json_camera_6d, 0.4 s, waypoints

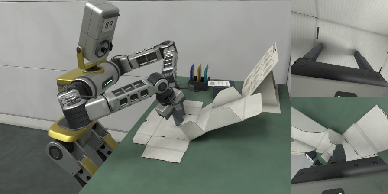R 135 86 1169, 44 65 62, -66 70 -26, 0. L 166 98 1414, 29 91 29, -33 38 -86, 100. Base. Camera 661, -4 -92 -39
{"right": {"position": [0.135, 0.086, 1.169], "rotation": [0.608, 0.295, -0.737, -0.660, 0.703, -0.263], "gripper": 0.000}, "left": {"position": [0.166, 0.098, 1.414], "rotation": [0.897, -0.156, -0.413, -0.332, 0.377, -0.864], "gripper": 0.100}, "base": [0.000, 0.000, 0.000]}

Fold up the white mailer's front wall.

{"right": {"position": [0.039, 0.054, 1.193], "rotation": [0.291, 0.407, -0.866, -0.913, 0.389, -0.124], "gripper": 0.000}, "left": {"position": [0.165, 0.108, 1.419], "rotation": [0.906, -0.128, -0.404, -0.332, 0.378, -0.864], "gripper": 0.100}, "base": [0.000, 0.000, 0.000]}
